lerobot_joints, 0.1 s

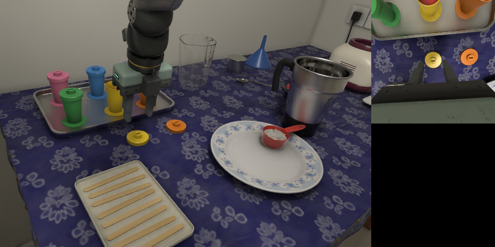R joints -3 46 -3 95 4 30 -3, 632 5 73, 16 0 -99, 0 -100 0, 42. Torso joints 522. Base. Camera 162 261 400, 64 -54 -54, -58 -80 12
{"j1.pos": -2.6, "j2.pos": 46.2, "j3.pos": -3.0, "j4.pos": 94.6, "j5.pos": 3.8, "j6.pos": 30.3, "j7.pos": -2.5, "grip.pos": 38, "t1.pos": 521.6, "forward.pos": 0.0, "left.pos": 0.0, "turn_left.pos": 0.0}

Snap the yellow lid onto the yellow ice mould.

{"j1.pos": -2.6, "j2.pos": 46.6, "j3.pos": -2.9, "j4.pos": 94.6, "j5.pos": 3.9, "j6.pos": 30.0, "j7.pos": -2.5, "grip.pos": 38, "t1.pos": 521.5, "forward.pos": 0.0, "left.pos": 0.0, "turn_left.pos": 0.0}
